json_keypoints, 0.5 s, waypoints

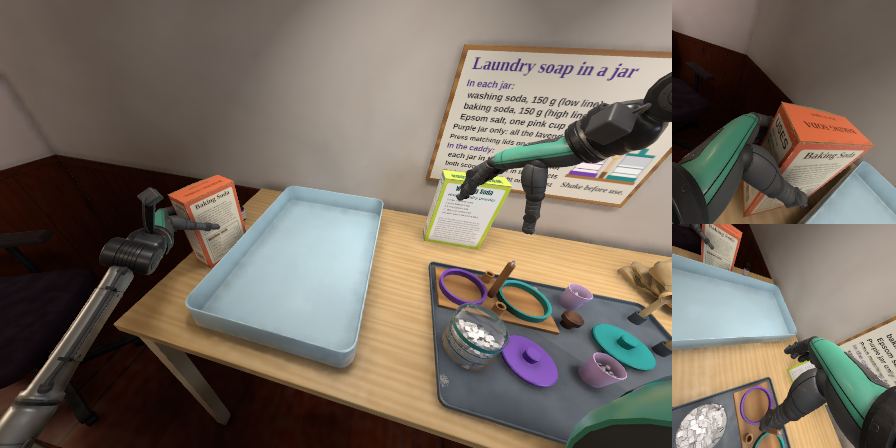R 398 -392 290, 0 0 -100, 97 26 0, 96, tips 16 -12 123, 21 106 124, 4 106 125, -13 107 122, -28 104 102. L 715 168 138, 64 -61 -46, -71 -70 -5, 93, tips 15 12 123, 21 -97 125, 4 -97 125, -13 -97 121, -28 -100 104. Base. Head -16 30. Camera 144 -25 507, 76 -24 -60, -27 -96 4
{"right": {"points": [398.5, -392.5, 410.2, 342.0, -407.0, 290.3, 454.1, -376.9, 290.1], "thumb": [15.6, -12.3, 122.8], "index": [21.1, 105.7, 124.2], "middle": [4.0, 106.4, 125.3], "ring": [-12.5, 106.7, 121.6], "little": [-28.1, 104.4, 102.2]}, "left": {"points": [638.1, 241.4, 194.2, 675.0, 128.3, 135.4, 755.2, 208.1, 141.5], "thumb": [15.0, 11.5, 122.5], "index": [21.2, -96.8, 125.1], "middle": [4.3, -96.8, 125.0], "ring": [-12.9, -97.5, 121.3], "little": [-27.9, -100.5, 104.4]}, "base": [0.0, 0.0, 0.000], "head": [-0.280, 0.523]}

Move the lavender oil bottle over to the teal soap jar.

{"right": {"points": [398.2, -392.4, 410.1, 341.8, -406.9, 290.3, 453.8, -376.8, 290.0], "thumb": [15.2, -12.6, 122.7], "index": [21.1, 105.6, 124.2], "middle": [3.9, 106.3, 125.3], "ring": [-12.6, 106.7, 121.6]}, "left": {"points": [591.3, 290.6, 203.1, 630.8, 180.6, 144.1, 705.2, 254.5, 149.4], "thumb": [15.2, 2.8, 124.1], "index": [21.1, -97.0, 124.9], "middle": [4.3, -96.9, 125.0], "ring": [-12.9, -97.2, 121.6], "little": [-27.8, -97.6, 105.7]}, "base": [0.1, 0.1, 0.000]}
